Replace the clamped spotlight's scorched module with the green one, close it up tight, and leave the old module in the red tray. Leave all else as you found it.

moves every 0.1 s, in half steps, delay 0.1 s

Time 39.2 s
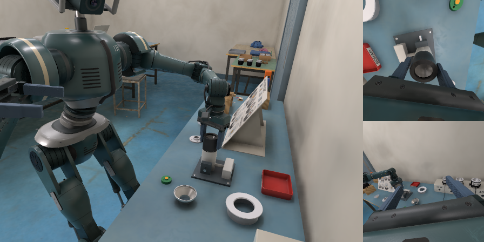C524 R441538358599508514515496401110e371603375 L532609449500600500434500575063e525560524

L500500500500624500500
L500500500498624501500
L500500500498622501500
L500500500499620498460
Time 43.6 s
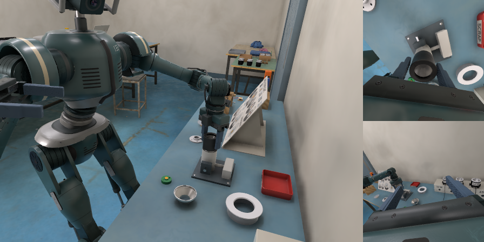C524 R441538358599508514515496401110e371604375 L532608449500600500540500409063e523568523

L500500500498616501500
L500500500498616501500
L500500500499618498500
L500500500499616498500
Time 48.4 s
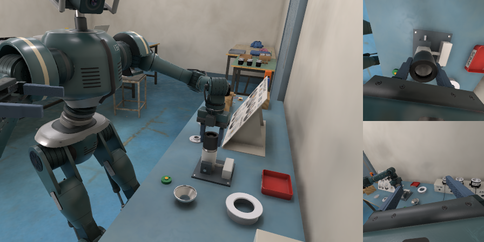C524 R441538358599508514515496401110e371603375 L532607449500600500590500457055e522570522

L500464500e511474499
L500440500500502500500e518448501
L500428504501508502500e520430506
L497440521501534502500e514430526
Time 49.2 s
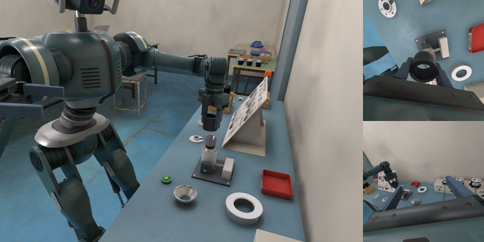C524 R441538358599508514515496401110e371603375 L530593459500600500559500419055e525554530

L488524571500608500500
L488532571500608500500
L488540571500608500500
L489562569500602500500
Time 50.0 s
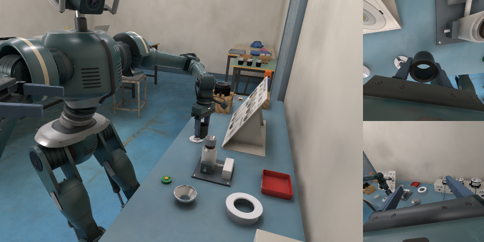C524 R441538358599508514515496401110e371603375 L526620485500600500435500424055e513558558

L501588502499504498500
L500562500
L500534500
L500514500
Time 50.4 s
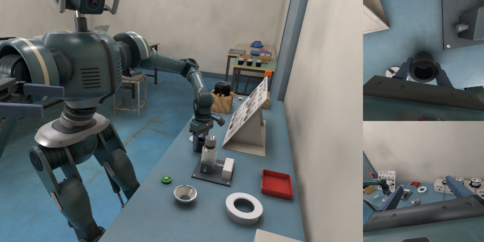C524 R441538358599508514515496401110e371603375 L526634485500600500433500426055e512563557

hold
hold
L500500500
hold
hold
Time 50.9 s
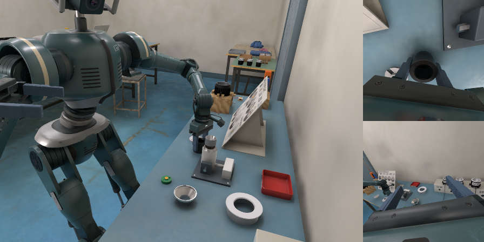C524 R441538358599508514515496401110e371604375 L526634485501600500433500426055e512563557

hold
L502502499500500500519
hold
hold
hold
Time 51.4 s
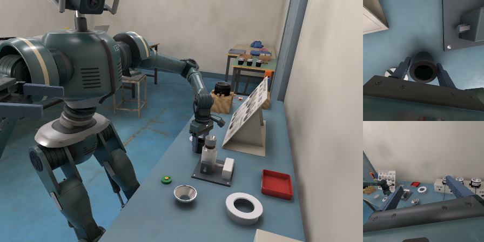C524 R441538358599508514515496401110e371603375 L527634484501600500433500425069e512563557

L498498501
L498490501
L500478500
L501454497498502501500
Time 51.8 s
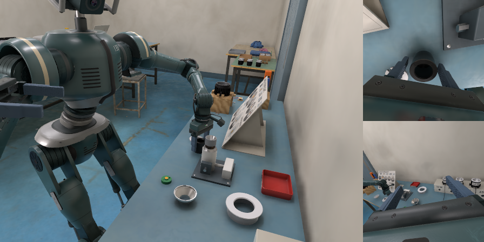C524 R441538358599508514515496401110e371603375 L526633485501600500433500426074e512563557

L502430490494506501492
L507416466474524496500
L512416440452546491500
L517420422439560482500
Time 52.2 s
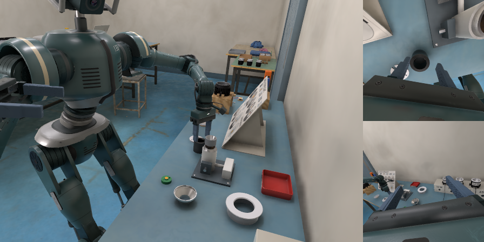C524 R441538358599508514515496401110e371603375 L527618480501599488425493435066e512558560

L517422413434564475500
L516430416435560468500
L515440427440550466500
L514454443453536469500
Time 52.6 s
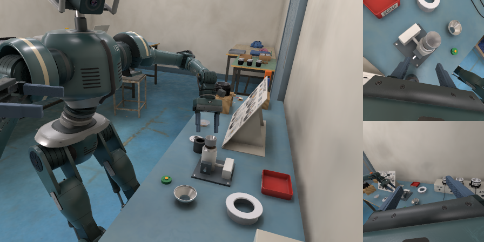C524 R441538358599508514515496401110e371603375 L530601461503580439402491483066e507554566

L510468460467524476500
L505482478480514485500
hold
L499500498
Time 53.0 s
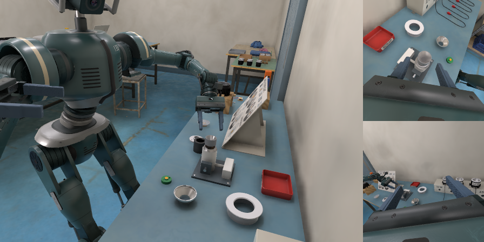C524 R441538358599508514515496401110e371603375 L532597455503568427400501496066e506555567

hold
hold
L499508494
L497518484501500502489
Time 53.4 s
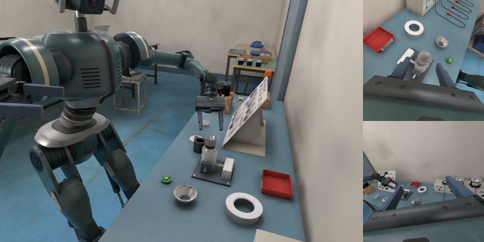C524 R441538358599508514515496401110e371603375 L531597455503568427400501496066e506555567

L497530473
L497536464
L499534465
L501526473e513514476
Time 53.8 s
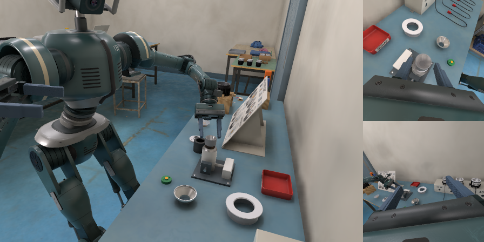C524 R441538358599508514515496401110e371603375 L531604448503568427400500496055e510561561

L501514484
L501504493
hold
L498500501500500500482
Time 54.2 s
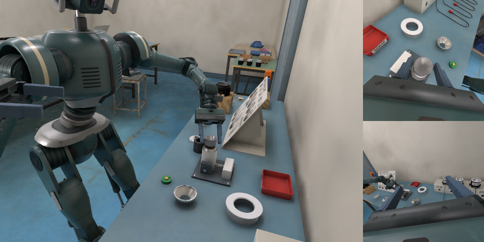C524 R441538358599508514515496401110e371603375 L531606446503568427400500496055e511561559

hold
hold
hold
hold
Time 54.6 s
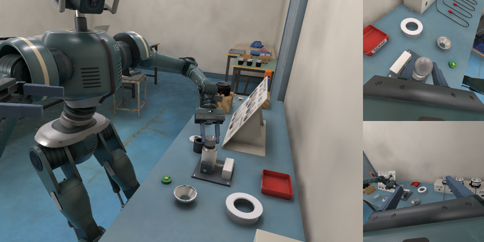C524 R441538358599508514515496401110e371603375 L531606446503568427400500496041e511561559

hold
L500486500
L496472500500502500500
L477470497500504500500
L454484495500508500500
L423510491500514500500
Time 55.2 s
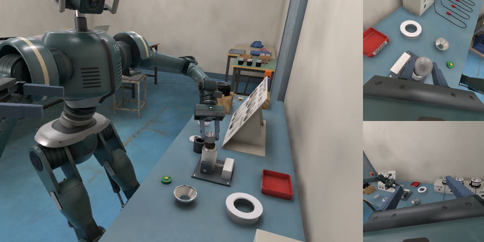C524 R441538358599508514515496401110e371603375 L528601446501568427400500498041e511560560

L405536490500516500500
L401558490500516500500
L410572490500516500500
L433590493500512500500
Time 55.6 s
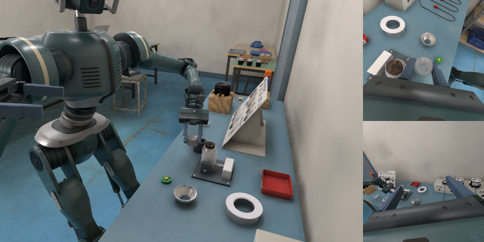C524 R441538358599508514515496401110e371603375 L511608445495568427400500507041e510564560

L459602497500508500500
L480598500e492536488
L495580502
L501554502
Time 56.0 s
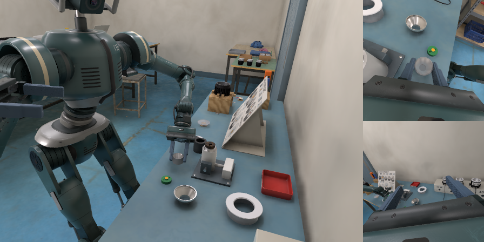C524 R441538358599508514515496401110e371603375 L501629444490568427401500514041e508574556

L501534502
hold
L501508502
hold
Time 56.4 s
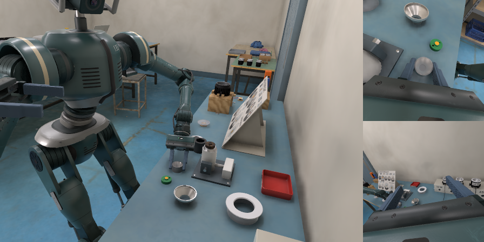C524 R441538358599508514515496401110e371603375 L501635443490568427401500514041e507575556

hold
L500500500500500500500
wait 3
L500500500500500500519
hold
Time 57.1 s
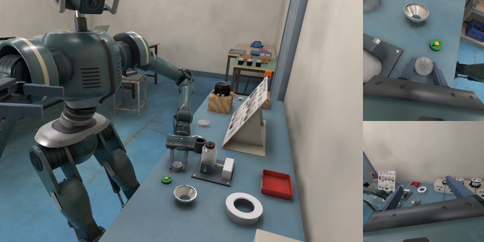C524 R441538358599508514515496401110e371603375 L501635443490568427401500514041e507575556

hold
hold
hold
hold
L500496500
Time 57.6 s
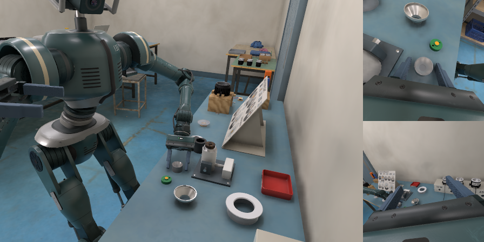C524 R441538358599508514515496401110e371603375 L501635443490568427401500514060e507575556

L501482502
L503458503
L508424503502498499500
L520400506502496499500
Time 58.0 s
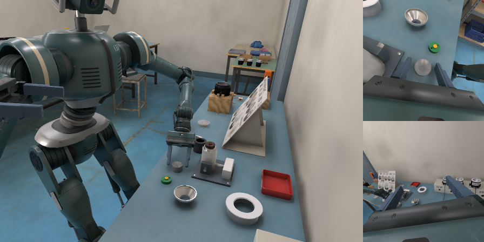C524 R441538358599508514515496401110e371603375 L502626444491568427401500513060e508572557

L537390514501494502500
L555398525501490502500
L578414537502486499500
L589434541502484499500
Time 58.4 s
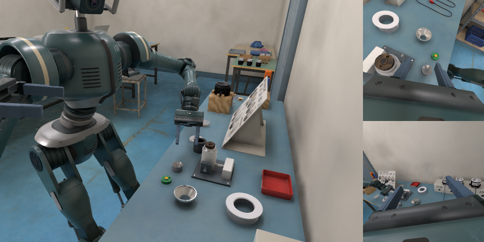C524 R441538358599508514515496401110e371603375 L513605449496569428400500506060e508560563

L593454539503484501500
L582476531503486501500
L555500515502490499500
L527514501
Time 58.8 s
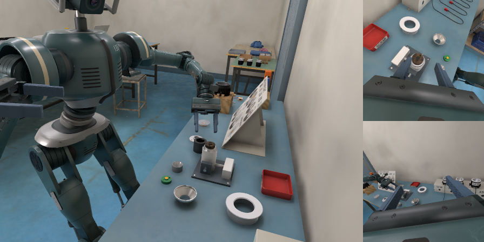C524 R441538358599508514515496401110e371603375 L528599455502570429400500497060e507556566

hold
L502504499
hold
hold
L501508493
